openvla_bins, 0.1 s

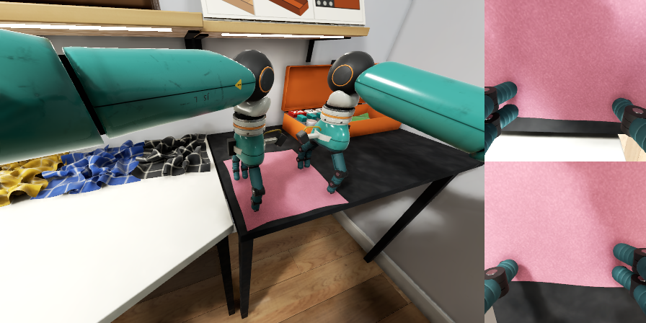R 198 34 429, 0 83 56, -32 -53 79, 88, tips 0 -53 146, 12 52 147, -12 52 146. L 12 62 384, 0 82 57, 30 54 -79, 88, tips 0 53 145, 12 -52 147, -12 -52 147. Base. Head -15 35. Camera 296, 0 -82 -57

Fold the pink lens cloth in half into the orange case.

128 128 130 126 129 127 178 128 128 128 128 128 128 128 128 128 129 129 130 127 128 128 179 128 128 128 128 128 128 128 128 128 128 128 128 128 128
